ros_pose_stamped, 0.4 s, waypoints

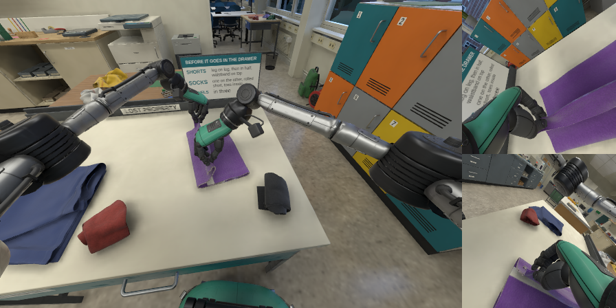R 477 114 869, -6 12 -99, -34 93 13, 0, tips 13 40 124, 23 52 125, 3 52 126, -13 47 122, -27 49 110. L 696 198 868, 4 13 -99, -55 83 9, 0, tips 16 -35 125, 22 -49 125, 8 -50 125, -13 -47 122, -28 -49 110. Base. Head 6 36. Camera 172 8 1232, 68 8 -73, 10 -100 -2
right_pose: {position: {x: 0.4775, y: 0.1142, z: 0.8694}, orientation: {x: 0.177, y: -0.982, z: -0.065, w: 0.017}}
right_gripper: {position: 0.0000}
right_thumb: {thumb_x: 0.0135, thumb_y: 0.0404, thumb_z: 0.1239}
right_index: {index_x: 0.0230, index_y: 0.0519, index_z: 0.1250}
right_middle: {middle_x: 0.0034, middle_y: 0.0524, middle_z: 0.1257}
right_ring: {ring_x: -0.0128, ring_y: 0.0471, ring_z: 0.1218}
right_little: {little_x: -0.0273, little_y: 0.0488, little_z: 0.1096}
left_pose: {position: {x: 0.6957, y: 0.1975, z: 0.8685}, orientation: {x: -0.283, y: 0.957, z: 0.059, w: 0.038}}
left_gripper: {position: 0.0000}
left_thumb: {thumb_x: 0.0156, thumb_y: -0.0349, thumb_z: 0.1247}
left_index: {index_x: 0.0217, index_y: -0.0495, index_z: 0.1254}
left_middle: {middle_x: 0.0075, middle_y: -0.0496, middle_z: 0.1253}
left_ring: {ring_x: -0.0125, ring_y: -0.0473, ring_z: 0.1216}
left_little: {little_x: -0.0276, little_y: -0.0492, little_z: 0.1097}
base: {forward: 0.0000, left: 0.0000, turn_left: 0.000}
head: {pan: 0.099, tilt: 0.620}

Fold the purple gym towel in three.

right_pose: {position: {x: 0.4794, y: 0.1097, z: 0.8676}, orientation: {x: 0.177, y: -0.982, z: -0.065, w: 0.018}}
right_thumb: {thumb_x: 0.0204, thumb_y: 0.0759, thumb_z: 0.1045}
right_index: {index_x: 0.0190, index_y: 0.0336, index_z: 0.1159}
right_middle: {middle_x: 0.0048, middle_y: 0.0408, middle_z: 0.1195}
right_ring: {ring_x: -0.0128, ring_y: 0.0476, ring_z: 0.1217}
right_little: {little_x: -0.0272, little_y: 0.0487, little_z: 0.1096}
left_pose: {position: {x: 0.6974, y: 0.1946, z: 0.8668}, orientation: {x: -0.283, y: 0.957, z: 0.059, w: 0.039}}
left_thumb: {thumb_x: 0.0203, thumb_y: -0.0738, thumb_z: 0.1044}
left_index: {index_x: 0.0188, index_y: -0.0287, index_z: 0.1155}
left_middle: {middle_x: 0.0054, middle_y: -0.0386, middle_z: 0.1191}
left_ring: {ring_x: -0.0125, ring_y: -0.0472, ring_z: 0.1216}
left_little: {little_x: -0.0276, little_y: -0.0491, little_z: 0.1097}
base: {forward: 0.0000, left: 0.0001, turn_left: 0.000}
head: {pan: 0.097, tilt: 0.621}
